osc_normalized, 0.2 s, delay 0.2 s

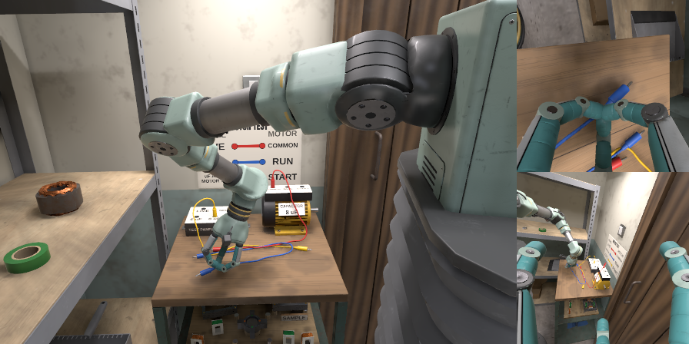R 449 -156 519, 3 100 -9, 95 -6 -29, 142, tips 0 -82 147, 71 41 147, -71 41 147. L 252 544 27, -26 33 -91, -56 71 42, 0, tips 0 5 134, 7 -3 135, -6 -3 135. Base. Camera -415 251 558, 91 24 -35, 25 -97 -2

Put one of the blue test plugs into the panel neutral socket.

[0.000, 0.000, 0.000, 0.000, 0.000, 0.000, -1.00, 0.000, 0.000, 0.000, 0.000, 0.000, 0.000, 0.000, 0.000, 0.000, 0.001, -0.002, 0.002, 0.000, 0.000, 0.000, 0.52, 0.000, 0.000, 0.000, 0.000, 0.000, 0.000, 0.000, 0.000, 0.000, 0.000, 0.000, 0.000]
